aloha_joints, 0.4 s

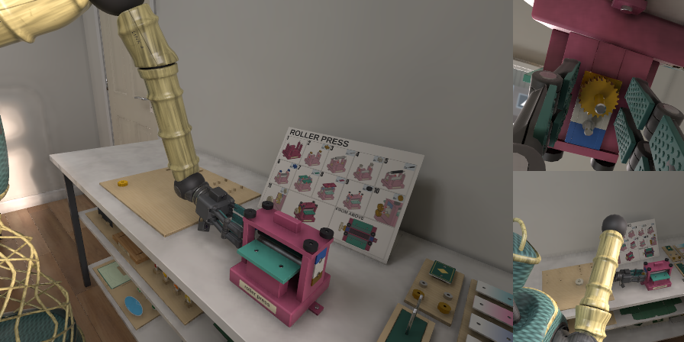R joints 119 -1 9 106 -113 -81 -15, 796 -329 84, 50 -85 -18, 86 50 -1, 44. Torso joints 617. Base. Camera 634 -856 442, 30 89 -35, 95 -29 7
[2.068, -0.022, 0.157, 1.846, -1.975, -1.419, -0.270, 0.40, 0.617, 0.000, 0.000, 0.000]

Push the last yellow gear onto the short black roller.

[2.077, -0.035, 0.196, 1.875, -1.951, -1.444, -0.268, 0.52, 0.618, 0.000, 0.000, 0.000]
